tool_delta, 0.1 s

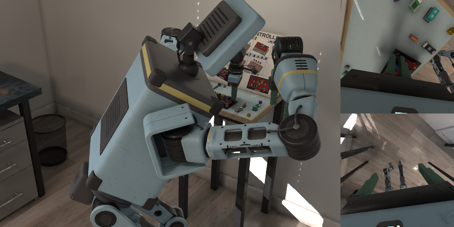R 351 655 1216, 0 100 0, 12 0 -99, 110. L 298 904 1812, 0 100 -1, -33 -1 -94, 11. Base. Camera 1757, 0 48 88, 100 0 0

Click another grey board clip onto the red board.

R500500500 L500500500500500500514 B500500500
